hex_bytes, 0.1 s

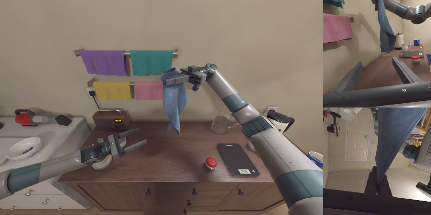R 21 173 436, -87 0 -49, 49 1 -87, 5. L -120 494 417, 86 4 50, 50 3 -86, 89. Base. Head 0 35. Camera 801, 0 58 82, 100 0 0

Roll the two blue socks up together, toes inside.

800800800800800800F838008008008008008004D0800800800800800
